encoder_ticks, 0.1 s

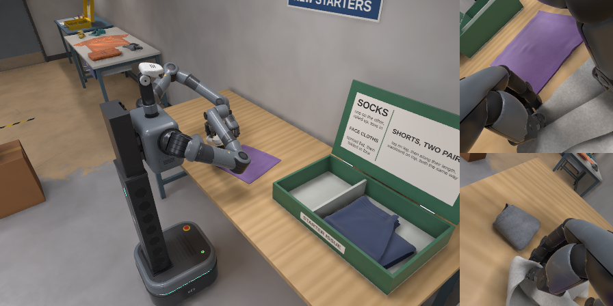R joints 53 33 -53 123 72 -73 -5, 399 105 97, -1 0 -100, -6 100 0, 0, tips 17 44 121, 25 58 125, 6 58 125, -13 51 121. L joints 104 62 -112 108 136 -35 -53, 523 89 50, 1 5 -100, -3 100 5, 0, tips 19 -44 120, 25 -61 125, 6 -61 125, -13 -54 121. Torso joints 571. Base. Camera -310 -1376 1076, 40 72 -56, 85 -52 -6
2646,2420,1444,3446,2869,1212,1988,0,17,44,121,25,58,125,6,58,125,-13,51,121,3228,2756,777,3277,3594,1654,1444,0,19,-44,120,25,-61,125,6,-61,125,-13,-54,121,571,0,0,2048

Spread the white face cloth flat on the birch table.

2646,2420,1443,3446,2869,1212,1988,0,23,76,102,23,34,113,6,45,118,-13,52,121,3227,2771,798,3261,3612,1620,1429,0,22,-71,104,23,-36,114,6,-48,119,-13,-55,121,572,0,0,2048
